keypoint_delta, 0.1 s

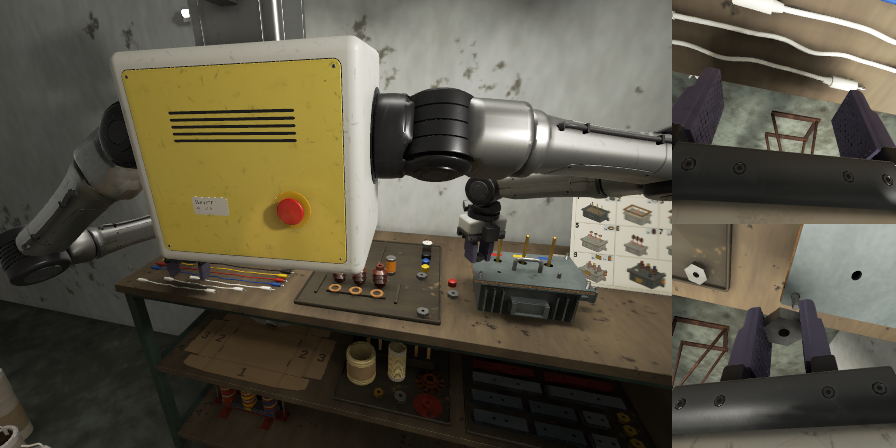R 336 404 742, 0 100 1, 99 0 17, 27. L -462 513 886, 0 100 0, 98 0 -22, 94. Base. Camera 573, -1 38 92, 100 4 0

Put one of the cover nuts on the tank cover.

R511506492527500504473500497 L500500500499500501499499501 B500500500
